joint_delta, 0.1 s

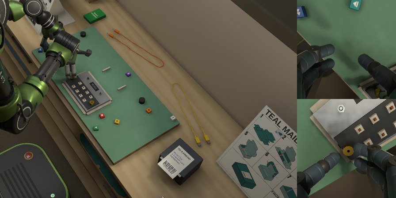R joints -34 -5 95 19 -56 148, 402 26 84, -1 -4 -100, -50 -87 4, 20, tips 0 -19 145, 12 18 147, -12 18 147. L joints -4 -17 106 27 -59 136, 403 157 92, 0 0 -100, 76 -65 0, 33, tips 0 26 146, 12 -25 147, -12 -24 146. Torso joints 804. Base. Camera -6 -851 1215, 42 42 -80, 80 -60 10

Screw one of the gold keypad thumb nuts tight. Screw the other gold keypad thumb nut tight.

R508498502517490468503t500496500i500503500m500504500 L500500500500500500499t500500500i500500500m500499501 B500500500
